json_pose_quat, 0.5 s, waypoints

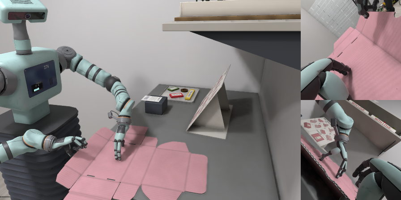R 353 -154 44, 64 16 -75, 73 18 66, 30, tips 13 10 91, 13 68 91, 5 37 63. L 486 -71 13, 1 -2 -100, -15 99 -2, 81, tips 13 4 102, 18 -89 104, 3 -91 105. Base. Camera 842 -782 578, -26 88 -39, 96 27 -3
{"right": {"position": [0.353, -0.154, 0.044], "rotation": [0.217, 0.576, 0.736, 0.281], "gripper": 0.030, "thumb": [0.013, 0.010, 0.091], "index": [0.013, 0.068, 0.091], "middle": [0.005, 0.037, 0.063]}, "left": {"position": [0.486, -0.071, 0.013], "rotation": [0.003, -0.076, 0.997, -0.010], "gripper": 0.081, "thumb": [0.013, 0.004, 0.102], "index": [0.018, -0.089, 0.104], "middle": [0.003, -0.091, 0.105]}, "base": [0.000, 0.000, 0.000]}

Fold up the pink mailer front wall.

{"right": {"position": [0.398, -0.156, 0.072], "rotation": [0.226, 0.572, 0.733, 0.292], "gripper": 0.027, "thumb": [0.013, 0.012, 0.090]}, "left": {"position": [0.485, -0.070, 0.004], "rotation": [-0.001, -0.076, 0.997, -0.002], "gripper": 0.080, "thumb": [0.016, 0.006, 0.102], "middle": [0.004, -0.090, 0.106]}}
